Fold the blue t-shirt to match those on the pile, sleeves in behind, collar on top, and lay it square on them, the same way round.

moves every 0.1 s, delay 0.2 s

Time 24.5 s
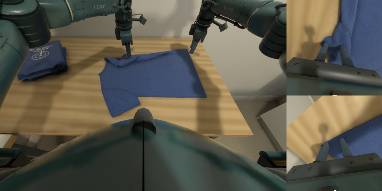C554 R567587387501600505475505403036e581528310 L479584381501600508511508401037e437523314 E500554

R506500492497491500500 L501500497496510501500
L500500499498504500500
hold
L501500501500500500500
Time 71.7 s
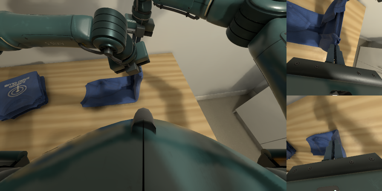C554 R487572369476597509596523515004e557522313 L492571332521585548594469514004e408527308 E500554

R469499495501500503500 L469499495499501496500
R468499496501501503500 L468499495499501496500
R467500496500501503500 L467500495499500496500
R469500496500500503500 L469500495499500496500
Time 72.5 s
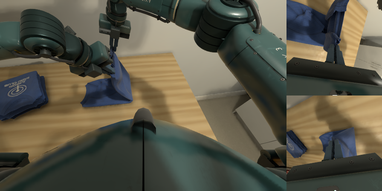C554 R464571366469595510595529514004e539524312 L469570329531583546590459514004e380531286 E500554

hold
R500500500
hold
hold
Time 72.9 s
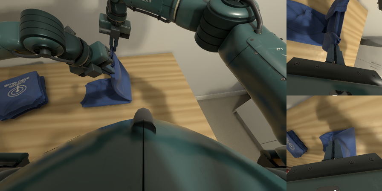C554 R464571365469594510594530514004e539524312 L469570329530584546590459514004e380531286 E500554

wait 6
R502500500 L501500500500501500500 B500501501
R504500501500501500500 L503500500 B500502502
R506500501 L505500501 B500503503
R508500501500501500500 L507500501500501499500 B500504504
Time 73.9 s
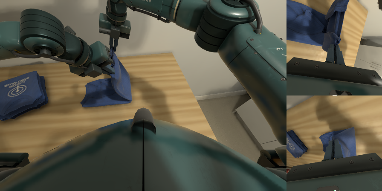C554 R464571365469594510594530514004e539524312 L469570329531584546591460513004e380531286 E500554

R511500502500501500500 L510500501 B500505505
R513500502500501500500 L512500501500501500500 B500506506
R516500501500502500500 L513500501500502500500 B501508508
R518500501 L515500501500502500500 B501509509
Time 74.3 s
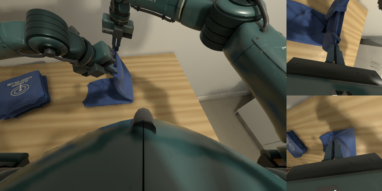C554 R467571366469594511595530513004e543523313 L472570329532583545590459512004e382531288 E500554

R519500502500502500500 L516500501500502500500e513497513 B500510510
R521500502500502500500 L519500500500502500500e514495514 B500510511
R524500501500502500500 L521500500500503500500 B500511512
R526500501500503500500 L522500500500503500500 B501512512
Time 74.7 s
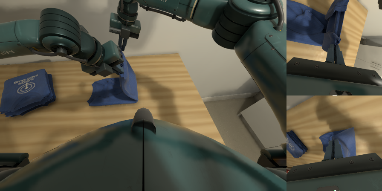C554 R474571366469594512595530511004e550523313 L478570329532584545591459510004e387531293 E500554

R527500501500503500500e526494498 L523500501500503499500 B501514513
R528500501500503500500 L525499500500503499500 B501515514
R529500501500503500500 L526500500500503500500 B500515515
R532500500500503500500 L527500500500503500500 B500515516
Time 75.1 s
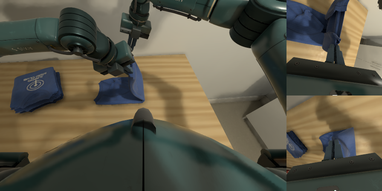C554 R485571367470594513595530507004e561522313 L487570330534583543591459507004e394530300 E500554

R533500500500503500500 L528500499500503500500 B500516517
R533500499499503500500 L529500499500503499500e524495513 B501516517
R534500499499504500500 L530500499500504499500e527495512 B501517517
R535500499500504500500 L530500498500504500500e528499512 B500517517
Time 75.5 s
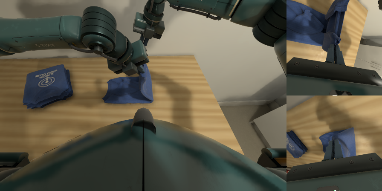C554 R498571367470594515595530503004e572521311 L498570329536584542591459503004e404530306 E500554

R536500498500503500500 L530500497500504500500e528500511 B500518518
R535499497500503500500 L530499497500504500500 B500518518
R536501497500504500500 L531500497500504500500 B501518518
R536500497500504500500 L531500497500503499500 B501518518
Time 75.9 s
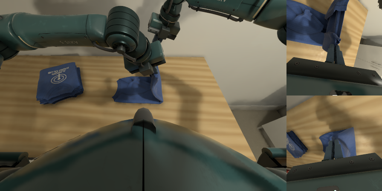C554 R514571366471594516595530497004e586521307 L513570329538583540591459497004e417529312 E500554

R536499496500503500500 L531500496500503499500 B501518518
R535500496500503500500 L531500496500504500500 B500518518
R535500495500504500500 L531500495500504500500 B500517518
R535500494500504500500 L530500494500504500500 B500517517
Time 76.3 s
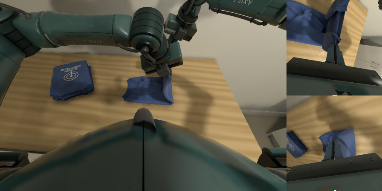C554 R527571364472594517595530493004e596522302 L524570327540583538591459494004e427529314 E500554

R533499494500504500500 L529500494500504499500 B501517517
R532500495500503500500 L528499494500503499500 B501517517
R531500495500503500500e518499483 L527499495500503500500 B501516516
R532501494500503500500 L527500494500503500500 B500515516
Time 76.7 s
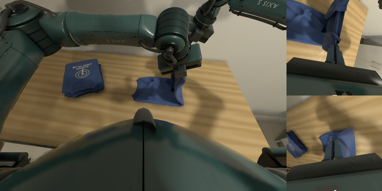C554 R541571362473594519595530488004e605523295 L536570325542584535591459488004e439529315 E500554

R530500493500503500500 L525500494500503500500 B500515515
R527500493500503500500 L523500494500503500500e522496497 B500514514
R525500494500503500500 L522500494500503500500 B501514513
R524500494500502500500 L522500495500503499500 B501512513
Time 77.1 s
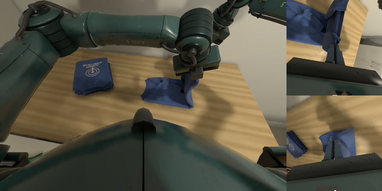C554 R556571359474594520594530483004e613524287 L549570323544584533590459484004e451528314 E500554

R523500495500502500500 L520500495500503499500 B501511512
R521500495500502500500 L518500495 B500511511
R519500495500502500500 L516500495500502500500 B500510510
R516500495500502500500 L514499495 B500509509
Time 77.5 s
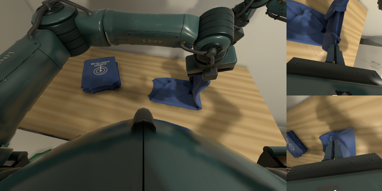C554 R564571357474594521593530480004e618524282 L556570321545583532589459481004e457527313 E500554

R514500496500502500500 L512500496500502500500 B500507507
R512500497e505498492 L511500497 B500506506
R510500497500501500500 L509500497 B500505505
R508500498 L507500498 B501504505
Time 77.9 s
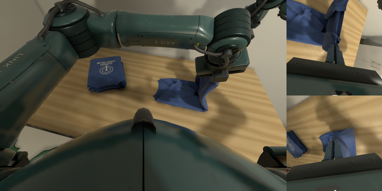C554 R571571355475594521593530478004e621525277 L562570319546583531589459479004e463528312 E500554

R506501499 L504501499500501500500 B500503503
R503500500 L503500499
R501500499
hold
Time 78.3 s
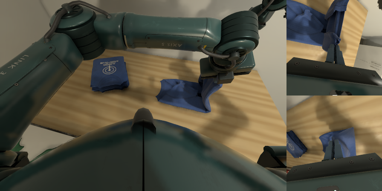C554 R575571354475594522593529477004e622525275 L565570318546583530589459478004e466528311 E500554

hold
hold
hold
R500500500
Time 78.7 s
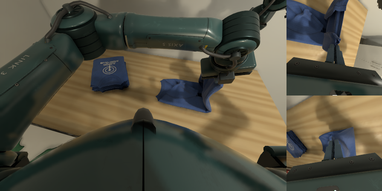C554 R575571354475594522593530477004e622526275 L566570318546583530589459477004e466528311 E500554

hold
R497501501500500499500 L497501501
R486503503498500495500 L486503503501499498500
R476506505497500491500 L476506506502499497500
R471508507497500489500 L471508507502499497500
R472509507497500490500 L472509507501499498500
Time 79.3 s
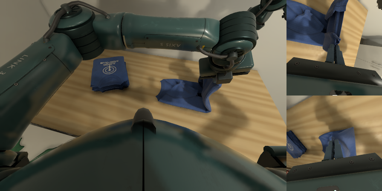C554 R573572354478595521593527476004e621525277 L563571318546583531588459477004e464528312 E500554

R475511506496500490500 L475511505501498498500
R476511505496500490500 L476512506502498498500
R477512505497500489500 L477512506502499497500
R479513505497500489500 L478512505501499497500
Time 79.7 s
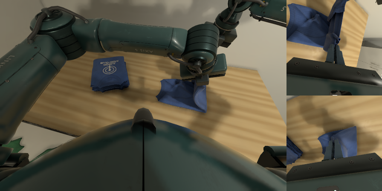C554 R560576357494599515597509476004e609522291 L551575321549580535587456478004e449532315 E500554

R480514504496500490500 L480514504501499498500
R480516504496500490500 L480515504502499498500
R481518504497500490500e469499519 L481517504502499498500
R482519504497500490500 L482519505502499498500e481511498
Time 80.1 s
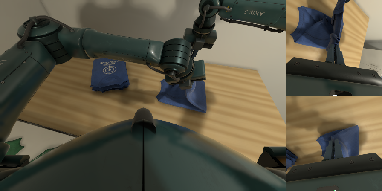C554 R553581359507599510597495475004e600521299 L543580323551578537586453479004e441535316 E500554

R484519503496500491500 L484520504501499498500e482509498
R485521503496500491500 L485520504502499498500e485513497
R486521502496501490500 L486521503502498499500e486516497
R488519502497501490500 L488519503502498498500e489515496
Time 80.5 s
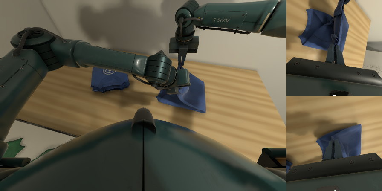C554 R544590361523597504595479476004e584523308 L535589325553575540585451478004e431541315 E500554

R490519502497500491500 L490519502
R492519502497500492500 L491518502501499498500
R492518501497500493500 L492519503
R493518501498500493500 L492519502501499499500
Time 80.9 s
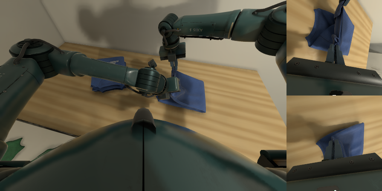C554 R540598361534594499591466477004e574527312 L531596326554573543584450479004e428546314 E500554

R494518501498500492500 L493519502502499499500
R494519501497501492500 L494519501502499498500e494513496
R495518500497501493500 L496519501
R497515500498500494500 L497516501501499499500
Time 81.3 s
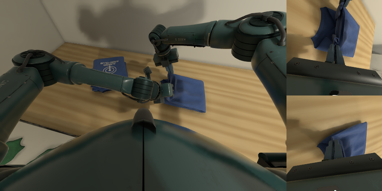C554 R537606362546589495586455478004e561534314 L527605327555571545583449479004e423554311 E500554

R499509500499500496500 L499509500
L499503500500500499500
L500500500
hold
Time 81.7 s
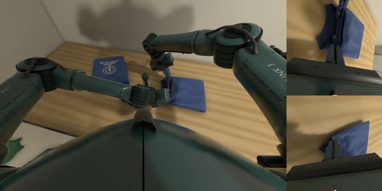C554 R536611362552585492583448479004e556538314 L526610328555569546583448479004e423557310 E500554

hold
hold
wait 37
R498502500 L498502501
R496503501 L496503501
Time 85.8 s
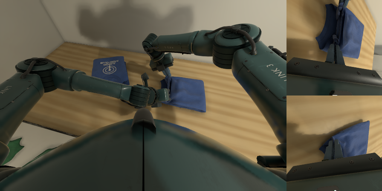C554 R536611362552585492583448479004e555538314 L526610328556569546583448479004e422557310 E500554

R495503501 L495503501
R496502501500500500510 L496502501500500500510
R497501501500500500504 L497501501500500500505
R498501501500500500506 L498500501500500500506
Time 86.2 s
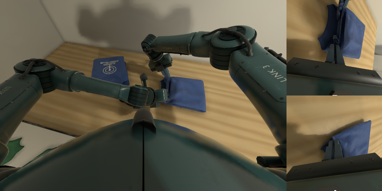C554 R534612362552585492583448479004e554539314 L525611328556569546583448479005e421557310 E500554

R498500500 L498500500
R499499500500500500513 L499499500500500500510
R499499500 L499499500
R498498501500500500506 L498498501500500501506
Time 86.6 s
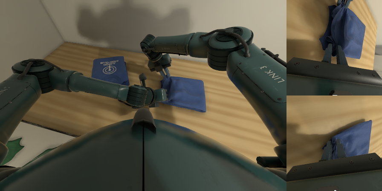C554 R533612362552585492583448479019e552539314 L524611328556569546583448479019e420557309 E500554

R494496501499501503500 L494496501501500503500
R490493501498501506506 L491493502501500505506
R486490501498502508500 L487490503502500506500
R484489501498502508506 L485488504502500507506e495481503
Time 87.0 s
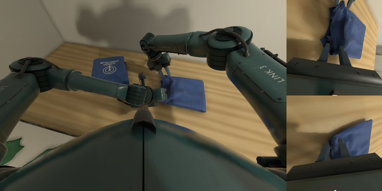C554 R531610363548587491585451479034e552539314 L521609329553571547585451479034e419555310 E500554

R486490501497502508500 L486490504502500507500e496481503
R489492500497502508503 L490493503501500507503e501482504
R494496499497502509500 L495497501500500508500
R497498497497502510503 L499498501500501510504
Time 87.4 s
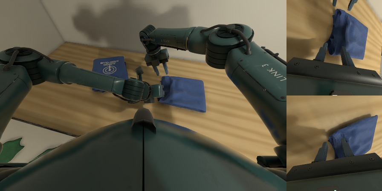C554 R526607363539591486589459478043e551538314 L516605330547574548588459478043e418549311 E500554

R500499496496502511500 L501500501501501510500
R501499496496502511500 L502501501500501510503
R502500496496502511500 L503501501500500510500
R503501497496502511506 L504500501500500510504
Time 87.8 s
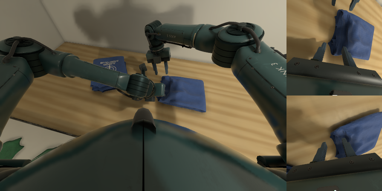C554 R525605362525595481593471477046e555537314 L516605330537579548593471476050e422544313 E500554

R505501498495502511500 L505501501500501510500
R507501498496501510500 L506501501500501509500
R505501498497500506500 L504501500500500506500
L502500500
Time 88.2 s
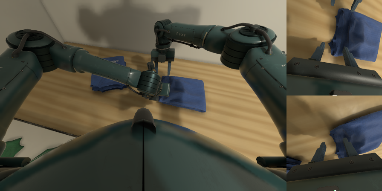C554 R526605361509596475596485476052e563538314 L518605331526584548596485476054e431540315 E500554

hold
hold
R503508501 L503508499
R505516501 L505515498500500500503
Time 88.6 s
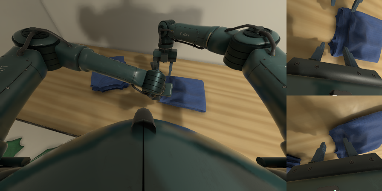C554 R527606360505596473596488476052e565539314 L518605331523585548596488476054e434539315 E500554

R505519501 L505518498
R503516501 L503515499e505506500
R501514500 L502513499
R501512500 L501511500
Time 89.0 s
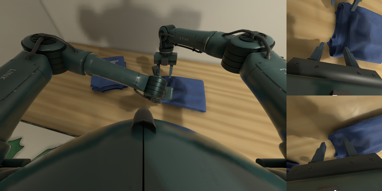C554 R529612361505596473596488476052e565542314 L520611330523585548596488476057e437543315 E500554

R501511500 L500510500
R500510500 L500509500
R500507500 L500507500
R500505500 L500506500
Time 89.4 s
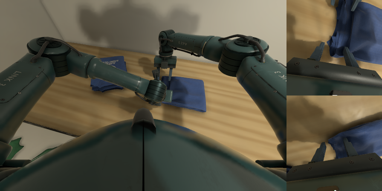C554 R529616361505596473596488476052e564544313 L520615330523585548596488476057e438545315 E500554

hold
hold
R500502500 L499502500
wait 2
R501502500500500501496 L501502500500500500495
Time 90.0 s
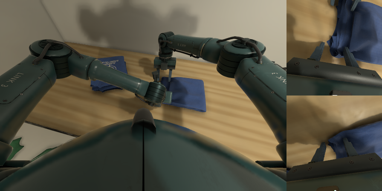C554 R529618361506596473596488476052e563545314 L520616330523584548596488476057e438546315 E500554

R503502499500500501491 L503503499500500500489
R504503499 L505503499
R504503499500500500494 L506503499499500501484
R504503499 L506504499
R503503499500500501494 L506504498500501500479
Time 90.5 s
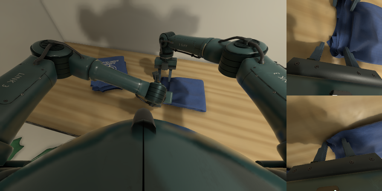C554 R530618361505596473596488476043e565545313 L521616330523584549596488476058e439546315 E500554

R504504499 L505504498
R503504499500500501495 L502504499499500500486
R504504499 L501505500
R503504499499500500495 L501505500499500501492
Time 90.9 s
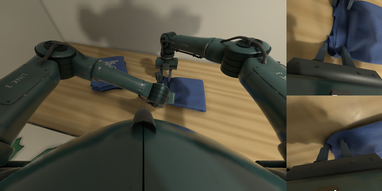C554 R531618361505596474596488476033e566545313 L524616330524584549596487475037e440547315 E500554

R504505499 L502505500500500502500
R503505499500500500495 L501506500500500502494
R504505499 L501506500
R503505499500500501495 L501506500499500501493
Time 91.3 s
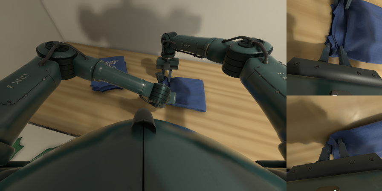C554 R532618360506596473596488476024e567545313 L525616329524584549596487475025e441547315 E500554

L501506500
R502506499499500501494 L501507500499500502493
R503506499
R502506499499500500495 L501507500499500501493
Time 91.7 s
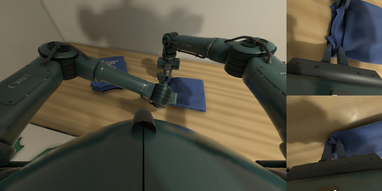C554 R533617360505596474596488476015e569545313 L526616329524584549596487475017e442547315 E500554

R502506499500500500495 L501507500499500501494
L501507499
R501506500
hold
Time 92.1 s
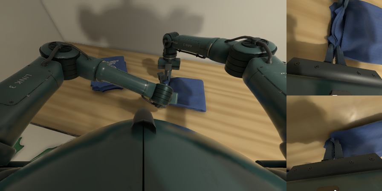C554 R534617360506596474596488476005e569545313 L526616329524584549596487475009e443547315 E500554

R501506500499501501490
hold
hold
hold
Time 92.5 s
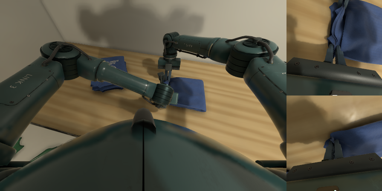C554 R534617360505596473596488475005e570545313 L526616329523584550596488476008e443547315 E500554

R499504500500500500510 L500505500499500500500
R497502501500500500513 L500503500500500500500
R497500501 L500501500501500500500
R497498501500500500508 L500500499501500500500
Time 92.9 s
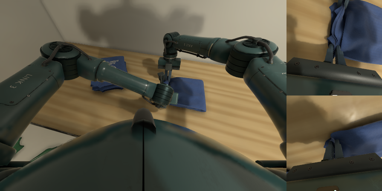C554 R534617360505596473596488475010e570545313 L526616329523584550596488476008e443547315 E500554

R496497501 L500499499502500500500
R496496501500500500509 L500498500502500500500
R496496501503499499500 L501497500502500500500
R497496500506499498509 L501496500502500499500
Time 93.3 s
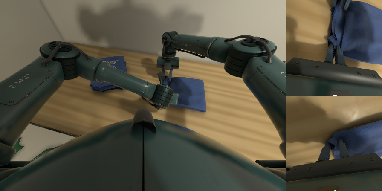C554 R532616360505596473596488475025e568544313 L526615329523582552596488476007e443547315 E500554

R497496500508499498500 L500496499503500499500
R497497500509499498509 L500496500503499499500e502497500
R497497501509499498500 L500497500503499500500e503497500
R498497502508499498509 L500497500502500500500e502497500
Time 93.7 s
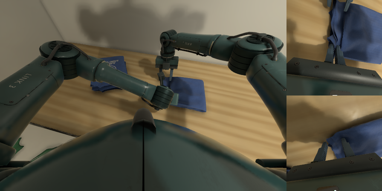C554 R531615360508598480596487476043e571542313 L526613329524580554596488475007e443547315 E500554

R499497502508499498500 L500498499502500499500
R498497502508499498500 L500497500503500499500
L500498500
R500499500 L500499500
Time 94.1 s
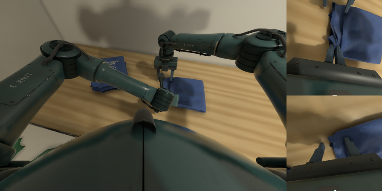C554 R530614360511599492596487476060e574539312 L526613329524578557596488476007e444547315 E500554

R500500500500500500500
hold
hold
hold
hold
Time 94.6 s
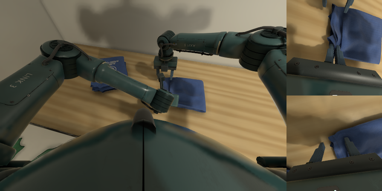C554 R530614361512599497596488476060e575538312 L526612328525577559596488475007e444546315 E500554

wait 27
R501501499499500500500 L500502501498500500500
R501502498498500501500 L499505502497500501500
R501503498 L499507502497500501500
R501503498498500501500 L499507502497500501500
R500502498498500500500 L500506502496500501500
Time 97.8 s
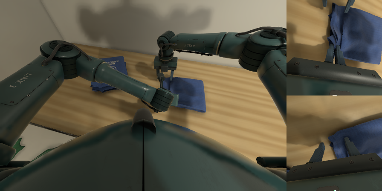C554 R530614360512599496596488476060e575539312 L526613329524578557596488476007e444547315 E500554

R500502498498501500500 L500506502496501501500
hold
R501501500499500500500
hold
